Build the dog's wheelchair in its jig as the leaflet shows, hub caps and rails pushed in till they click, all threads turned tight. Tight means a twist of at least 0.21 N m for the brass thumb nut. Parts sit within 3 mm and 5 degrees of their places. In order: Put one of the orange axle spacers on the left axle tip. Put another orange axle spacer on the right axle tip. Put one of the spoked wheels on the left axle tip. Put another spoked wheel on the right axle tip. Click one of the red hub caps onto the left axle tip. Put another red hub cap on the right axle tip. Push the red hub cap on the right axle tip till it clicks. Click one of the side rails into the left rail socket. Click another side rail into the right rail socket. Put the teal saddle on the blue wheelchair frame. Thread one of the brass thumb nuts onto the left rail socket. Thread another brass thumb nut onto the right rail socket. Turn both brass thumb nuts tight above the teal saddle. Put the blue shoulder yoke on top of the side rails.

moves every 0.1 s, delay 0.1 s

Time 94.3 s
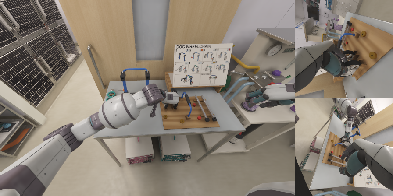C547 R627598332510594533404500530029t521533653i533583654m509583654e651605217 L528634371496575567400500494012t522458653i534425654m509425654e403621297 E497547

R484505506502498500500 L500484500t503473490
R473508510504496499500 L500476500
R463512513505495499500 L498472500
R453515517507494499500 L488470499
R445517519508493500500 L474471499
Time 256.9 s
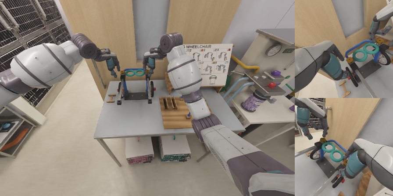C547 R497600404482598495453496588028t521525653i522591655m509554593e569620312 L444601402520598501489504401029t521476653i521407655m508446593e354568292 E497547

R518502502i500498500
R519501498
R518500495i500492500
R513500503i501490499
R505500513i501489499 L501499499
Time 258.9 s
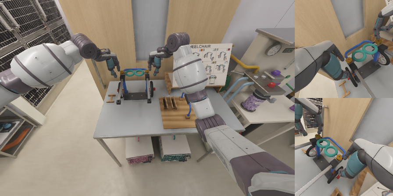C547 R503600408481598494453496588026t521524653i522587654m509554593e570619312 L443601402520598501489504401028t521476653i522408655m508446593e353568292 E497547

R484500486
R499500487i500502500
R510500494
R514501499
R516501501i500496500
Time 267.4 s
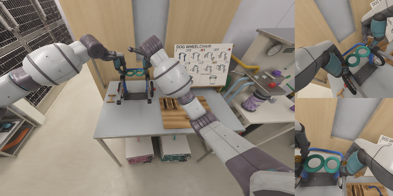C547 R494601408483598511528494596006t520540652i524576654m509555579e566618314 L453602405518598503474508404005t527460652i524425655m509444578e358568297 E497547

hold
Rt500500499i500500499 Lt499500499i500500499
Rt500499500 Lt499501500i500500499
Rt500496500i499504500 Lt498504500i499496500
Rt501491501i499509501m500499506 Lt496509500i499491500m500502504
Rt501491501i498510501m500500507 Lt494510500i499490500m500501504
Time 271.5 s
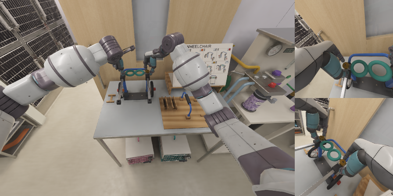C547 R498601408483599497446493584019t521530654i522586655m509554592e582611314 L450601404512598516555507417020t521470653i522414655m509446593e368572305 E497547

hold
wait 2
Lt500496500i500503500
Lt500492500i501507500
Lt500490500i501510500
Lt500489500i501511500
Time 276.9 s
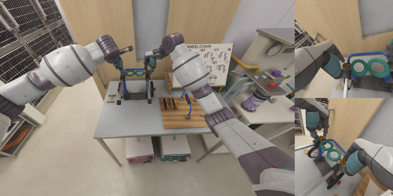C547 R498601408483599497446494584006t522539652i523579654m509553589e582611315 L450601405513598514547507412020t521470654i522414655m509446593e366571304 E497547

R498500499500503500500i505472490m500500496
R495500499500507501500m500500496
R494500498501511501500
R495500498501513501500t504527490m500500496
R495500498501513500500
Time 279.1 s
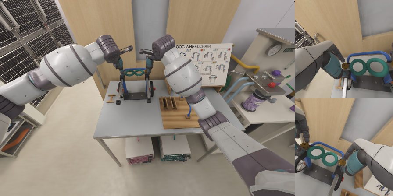C547 R497601408482598506495493600006t519540652i525578655m509556578e575617313 L450601405513598514547507412020t521470654i522414655m509446593e366571304 E497547

R496501499500513500500
R495502499500514500500
R495502499500513500500
R495501500500508500500t513526490
hold
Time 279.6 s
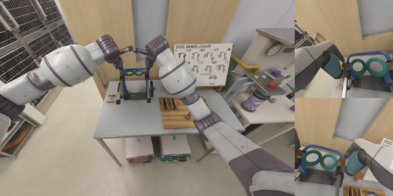C547 R497601408483598510518494598006t519540652i525578655m509556578e570618313 L450601405513598514547507412020t521470654i522414655m509446593e366571304 E497547

hold
R496502500
hold
hold
R495502500501506501500t513525491i503473489
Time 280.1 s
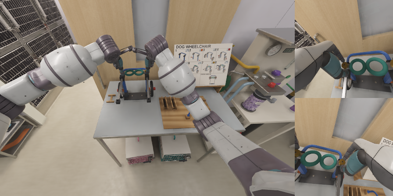C547 R497601408483598510518493598006t521541652i525578655m509556578e570618313 L450601405513598514547507412020t521470654i522414655m509446593e366571304 E497547

R495502500500511501500
R495502499500513500500t503525491
R499501501500497499500 L499500500
hold
hold
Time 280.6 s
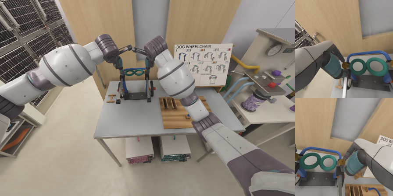C547 R498601408482598511522493597003t518543651i524577654m509556578e570619312 L450601405514598514547506412020t521470654i522414655m509446593e366571304 E497547

hold
Rt508523492
R499500500500500500500
hold
hold
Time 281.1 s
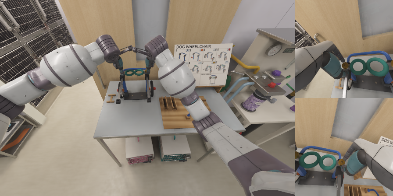C547 R498601408483598511522493597003t518543651i524576654m509556578e570618313 L450601405513598514547507412020t521470654i522414655m509446593e366571304 E497547

R498500500
hold
R500500500t509524491i504475490
R500500500
hold
hold
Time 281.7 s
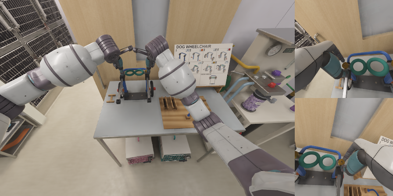C547 R498601408483598511522493597003t519543651i524576654m509556578e570619312 L450601405513598514547507412020t521470654i522414655m509446593e366571304 E497547

Rt507521493i503477492
Rt503510497i501490497
Rt501500500i501500500
Rt500499500i501500500
Ri501500500
Rt501500500i500500499
Rt501499500i499501500
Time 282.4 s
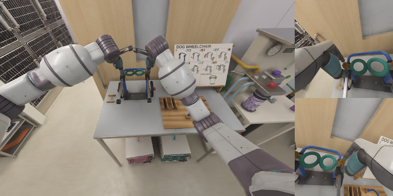C547 R498601408482598511522493597007t518540652i524579655m509556578e570619312 L450601405513598514547507412020t521470654i522414655m509446593e366571304 E497547

Rt502493500i499505499m500499502
Rt503490501i498507500m500499507
Rt504491501m500498509
Rt502496501i500502501m500499509
Rm499500507
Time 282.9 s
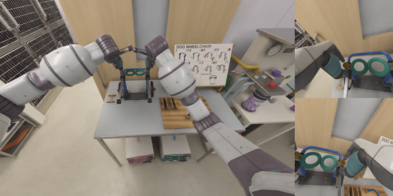C547 R498601408482598511522493597019t521530653i522587654m509554586e570619312 L450601405513598514547507412020t521470654i522414655m509446593e366571304 E497547

Ri500499500m499501505
hold
hold
Rm500500501 Lt500498500i500503500
Rt500503500i500497500 Lt500495500i501506500
Rt500507500i501493500 Lt500492500i501509500
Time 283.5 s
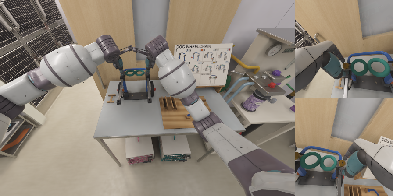C547 R498601408482598511522493597019t522530653i523586654m508554592e570619312 L450601405513598514547507412018t521469654i523416655m509446593e366571304 E497547

Rt500510500i501490500 Lt500490500
Rt500510500i501489500 Lt500496500i501507500
Rt500499500i500498500 Lt501493497i502510497m500500499
Rt501508497i502491497m500500498 Lt502482494i504521493m500500496
Rt502518493i503482493m500499496 Lt503470489i505529488
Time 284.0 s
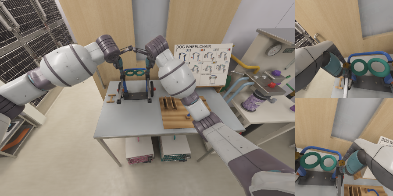C547 R498601408482598511522493597010t521536654i523578655m508554592e570619312 L450601405513598514547507412009t521464654i524422655m509445592e366571304 E497547

Rt503526491i504477491 Lt503469489i505529488m500500496
R496500500500503499500t503527491i504475490m500500496 L503500500500503500500t503469489i505530488m500500496
R490499499500508499500t505525491m500500496 L506501499500507500500m500500496
R489499498500511499500t507526492i505474490m500500496 L505502499500510499500t504470489m500500496
R500500500500499499500t507525492m500500496 L499500499501499500500m500500496
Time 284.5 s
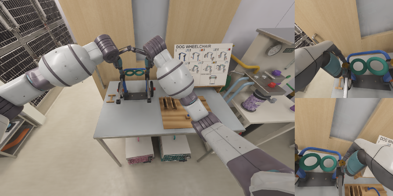C547 R497600408482598513528492596004t516541651i524577654m508554586e568619312 L450601405515598512542505409007t518461652i528423656m509445585e365571303 E497547

R502501501m500500496
R501502502498497499500 L501500501501497502500i500531487m500500496
R498501501t508523492m500500497
hold
Rm500501498 Lt507471490m500499499
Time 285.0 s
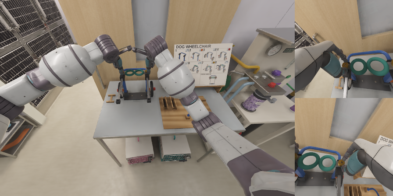C547 R498601408483598512525493597001t516543651i527575654m508554581e568619312 L449601405514598513545506411006t520461652i535424656m509445580e365571303 E497547

Rt506515495i501483494 Lt504481494i493523491
Rt502504499i500496499m500500501 Lt500495499i497505499m500500501
Rt500499500i500501500 Lt499500500i501500500m500501501
Lt501500500i503500500
Rt501499500 Lt501500500i502500500
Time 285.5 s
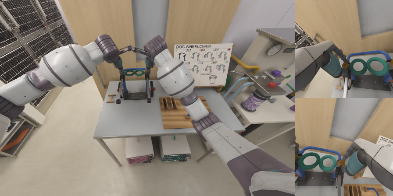C547 R498601408483598511525493597005t514541651i526578655m508554581e568619313 L450601405514598513545506411009t519463653i535422656m509445580e366571303 E497547

Ri500499499 Lt500500499i501500499
Rt501496500i500502499 Lt501503500i498496500m500500504
Rt504491501i499507500m500500505 Lt502507500i493491499m500501507
Rt507489501i498508500m500500508 Lt502508500i491492499m500500508
Rt506493502i497506501m500500508 Lt501504500i492496499m500500507
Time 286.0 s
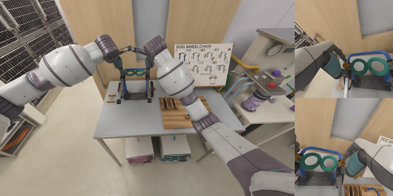C547 R497601408483598511525493597016t518533652i525585654m508554585e568619313 L450601405514598513545506411019t521469653i529414655m509446587e366571303 E497547

Ri498501500m500500506 Li495500500m500500505
Rm500500504 Li496501500m500500504
Rt500501500
Rm500501502
Ri499500500
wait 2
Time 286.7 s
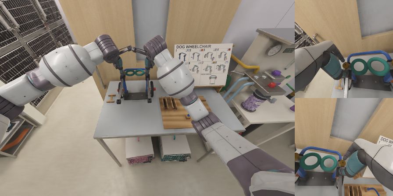C547 R497601408483598511525493597020t521530653i522586654m508554593e568619313 L450601405514598513544506411020t521470653i522414655m509446592e366571303 E497547

R500500500500497500500
R499500500500492500500
R499500500500487499500
R498500500500482499500
R498500500500477499500
R498500501500473500500
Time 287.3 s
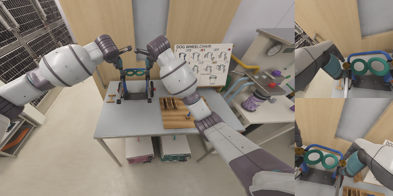C547 R497601408483598508507493599020t521530653i522586654m508554593e572618312 L450601405514598513544506411020t521470653i522414655m509446592e366571303 E497547

R499500501500471500500
R500499501500471500500
R500499502500475500500
R500500501500479501500
R500501500500485501500
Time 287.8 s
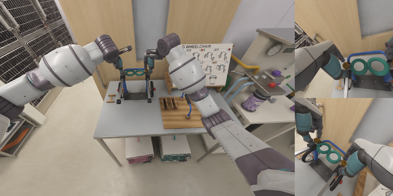C547 R496601408483599500460493591020t521530653i522586654m508554593e579614314 L450601405514598513544506411020t521470653i522414655m509446592e365571303 E497547

R500500501500490500500
R499499501500495500500
R500499500
hold
hold
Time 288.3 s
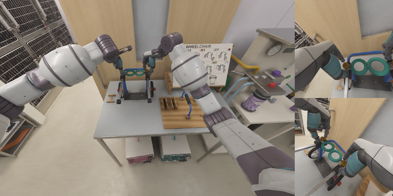C547 R496601408483599498446493584020t521530653i522586654m508554593e581612315 L450601405514598513544506411020t521470653i522414655m509446592e366571303 E497547

R500500500
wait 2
Rt500503500i500498500
Rt500507500i501494500
Rt500510500i501491500
Rt500511500i501489500
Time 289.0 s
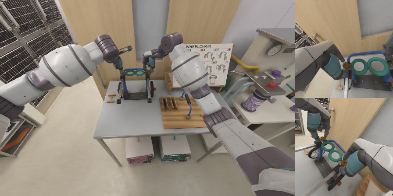C547 R496601408483599498446493584014t521535653i523583655m508555593e581612315 L450601405514598513544506411020t521470653i522414655m509446592e366571303 E497547

Rt500500499i500499500
Rt501509497i502490497m500500497
Rt502520493i503480493m500499496
Rt503526491i504475491
R500500500500502500500m500500496
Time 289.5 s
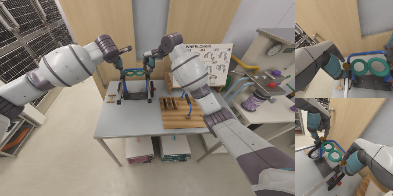C547 R496601408483599498446493584008t522538653i523579654m509554590e581612315 L450601405514598513544506411020t521470653i522414655m509446592e366571303 E497547

R500500500500507500500t502527491i504474491m500500496
R500500499500511500500t502526491m500500496
R500500499500512500500m500500496
R500500500500512501500t504526491m500500496
R500500500500512501500
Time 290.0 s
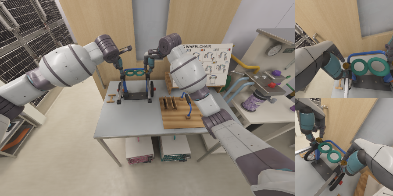C547 R496601408482598500459493591007t519539652i523579654m509554584e580614314 L450601405514598513544506411020t521470653i522414655m509446592e366571304 E497547

R501500499500512500500m500500496
R501500499500512500500
R500500500500509500500t508526492m500501498
hold
Rt510526492m500501499
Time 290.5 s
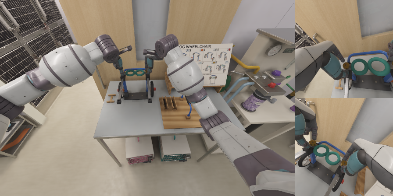C547 R496601408481598503477493597007t516539652i523578654m509555579e577616313 L450601405514598513544506411020t521470653i522414655m509446592e366571304 E497547

R501500500500501500500
hold
hold
R500500500500504500500t511526491i504475491
R500500500500509500500
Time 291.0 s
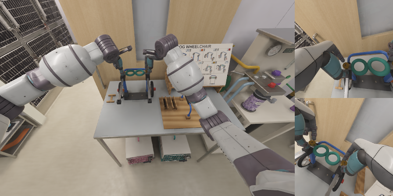C547 R496601408482598503479493598007t517539652i523578654m509556579e577616313 L450601405514598513544506411020t521470653i522414655m509446592e366571303 E497547

R500501500500511500500
R500501499500511500500
R500500499500511500500e497501500
R500500499500510500500
R500500500500506500500
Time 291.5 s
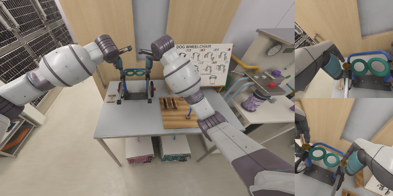C547 R496601408482598506496493600008t519539652i523578654m509556579e575617313 L450601405514598513544506411020t521470653i522414655m509446592e366571304 E497547

hold
R500500500500501500500
Rt511526491i504476491
hold
hold
R500500500500506500500
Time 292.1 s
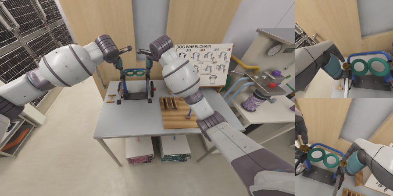C547 R496601408482598507499493600008t519539653i523578654m509556579e574617313 L450601405514598513544506411020t521470653i522414655m509446592e366571303 E497547

R500500500500511500500
R499500499500514500500
R499500499501513500500
R500500500501509500500
R500500500500504500500
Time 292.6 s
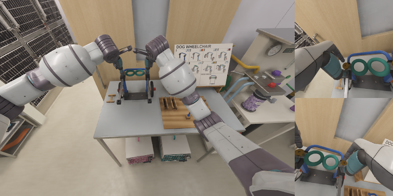C547 R496601407483598510516493598008t520539653i523578654m509556579e570618313 L450601405514598513544506411020t521470653i522414655m509446592e366571303 E497547

hold
hold
Rt511527490
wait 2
R500500500500506500500
R500500499500511500500
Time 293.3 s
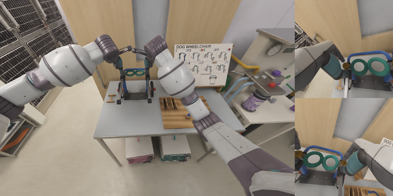C547 R496601408483598511519493598008t520539652i523579654m509556579e570618313 L450601405514598513544506411020t521470653i522414655m509446592e366571303 E497547

R499500499500514500500
R499500499500514500500
R499501500499511498500
hold
hold
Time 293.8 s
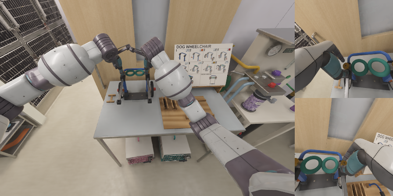C547 R496601407481597515535492593008t520539652i523579654m509556579e566620312 L450601406517598511544503410020t521470653i522414655m509446592e365571303 E497547

Rt512526491
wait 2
Rt506514496i502487496
Rt499500500i500499500
Rt500499500i500501500
hold
Rt501500500i500501500
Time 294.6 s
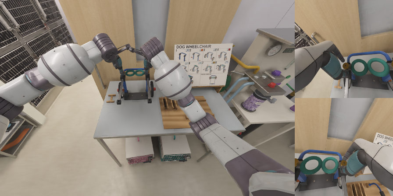C547 R496601407482597516535492593011t520537653i523581655m509556579e566620312 L450601406517598511544503410020t521470653i522414655m509446592e365571303 E497547

Rt501499500
Rt501495500i499504500m500500501
Rt502492500i499506500m500499507
Rt501494500m500498509
Rt501498500i500501500m500498509
Rm500500507
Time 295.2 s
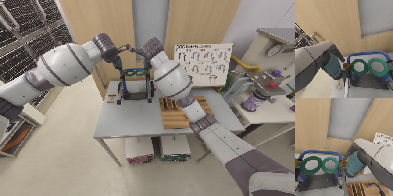C547 R496601407482597516536492593020t521530653i523587655m509554586e566620312 L450601406517598511544502410020t521470653i522414655m509446592e365571303 E497547

Rm500501504
Rm500501503
hold
hold
R499500500497499497500m500500501 L502500498503504504500i500502500
R499500501497495496500 L503500498503509505500t501496500i501505499m500500499
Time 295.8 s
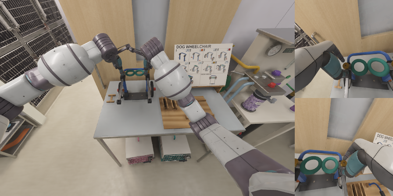C547 R496601407482597515534492594019t522530653i523586655m509554592e566620312 L450601405517598511542503409020t521470653i522414655m509446592e365571303 E497547

R500500501498490496500 L503500498503514504500t500499500i500501500m499500501
R500500501498485497500 L503499499503517503500i500499500
R501500501498480498500 L502491499503514503500e491491495
R501500502499477499500e521493501 L501480497502510502500
R501499501499477500500 L501471487502512504500
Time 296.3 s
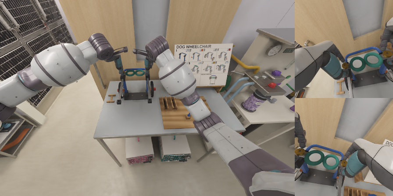C547 R496601407483598509509492599019t522530653i523586655m509554593e571618312 L451598405515598511521507403018t521469653i523415655m508446593e362570300 E497547

R502499501500481500500 L500469474503518507500
R501499500500486500500 L495474461504525510500
R500500499500490500500 L487482453504530511500
L483487449504533512500
R499500500 L482490449504533512500e466482457
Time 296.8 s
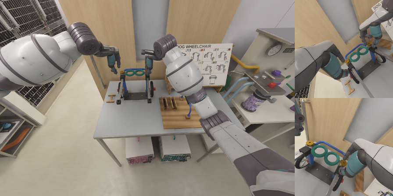C547 R496601408482598504481492598019t522530653i523586655m509554593e577616313 L448586388504599513479514403018t521469653i523415655m508446593e351561291 E497547

L481495451504533513500e468482455
L478501454504533513500
L475508458503532513500
L473514462503531512500
L474517469503528511500
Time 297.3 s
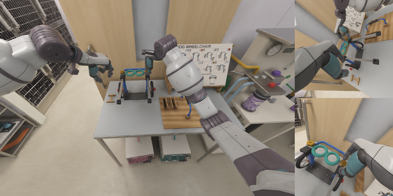C547 R496601408482598504481492598019t522530653i523586655m509554593e577616313 L437586364490596524426509433018t521469653i523415655m508446593e336554268 E497547

L477517476502523509500
L483514484501517506500
L489511490500511504500
L494505495500506502500
hold
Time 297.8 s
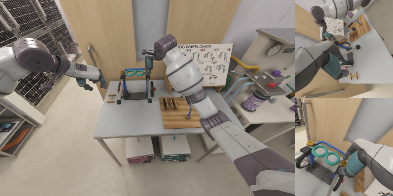C547 R496601408482598504481492598019t522530653i523586655m509554593e578616313 L428592354486594532408500461018t521469653i523415655m508446593e330552253 E497547

hold
hold
Ri500498500
Rt499504500i500494500
Rt500507500i501491500
Rt500510500i501490500
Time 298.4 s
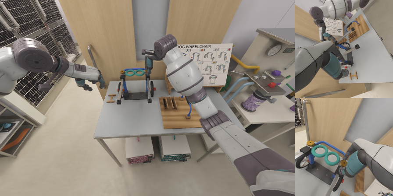C547 R496601408482598504481492598015t521532653i523582655m509554593e578616313 L427592354487594532408500461018t521469653i523415655m508446593e329552252 E497547

Rt500510501i500499500
Rt500506498i501490497m500500499
Rt502516494i504479492m500500496 L500501500
Rt503523490i506469488
Ri505473490m500500496
